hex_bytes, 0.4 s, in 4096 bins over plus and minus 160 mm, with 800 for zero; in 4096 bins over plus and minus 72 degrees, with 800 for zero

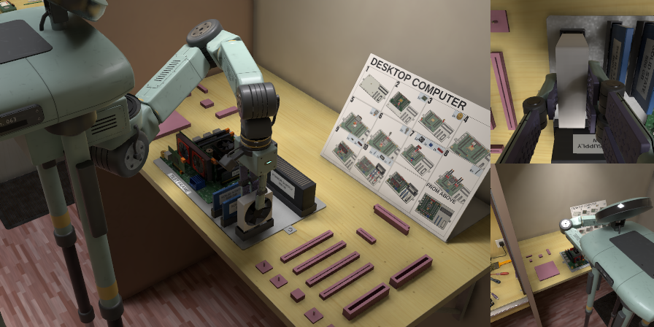R 23 808 962, 0 100 0, -59 0 81, 24. Base. Camera 1761, 0 60 80, 100 0 0

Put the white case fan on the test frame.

7FA80086F800800800E19800800800
